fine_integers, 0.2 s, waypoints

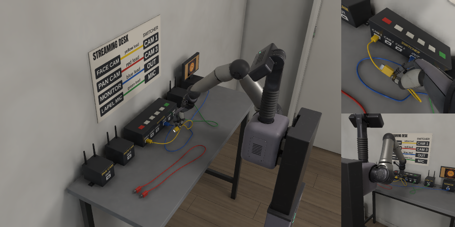R 483 -45 77, -31 35 -88, 92 -12 -37, 0, tips 18 41 101, 17 54 105, 4 34 54, -8 32 49. Base. Camera -231 1266 1164, 42 -71 -56, -86 -51 0
48341,-4538,7689,-20454,-16920,282,0,1837,4062,10086,1717,5447,10532,431,3351,5392,-812,3192,4913,0,0,0

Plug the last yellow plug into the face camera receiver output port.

48315,-4116,7739,-20461,-16925,297,46,1948,4732,9756,1707,4642,10278,428,3348,5386,-815,3222,4917,-769,4306,19
